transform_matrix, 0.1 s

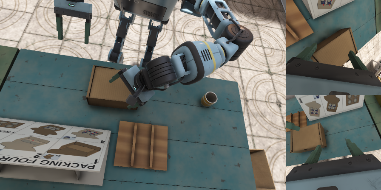R 488 -165 179, 63 10 -77, 15 -99 0, 80. L 616 55 121, 4 -47 -88, -51 -77 39, 104. Base. Camera 879 104 697, -44 4 -90, -23 96 16
right matrix: 0.759 0.154 0.632 0.488 0.118 -0.988 0.098 -0.165 0.640 0.000 -0.769 0.179; gripper: 0.080
left matrix: 0.859 -0.510 0.043 0.616 -0.432 -0.767 -0.474 0.055 0.275 0.388 -0.880 0.121; gripper: 0.104
base: 0.000 0.000 0.000

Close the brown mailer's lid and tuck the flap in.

left matrix: 0.854 -0.473 0.217 0.592 -0.366 -0.843 -0.394 0.096 0.369 0.257 -0.893 0.142
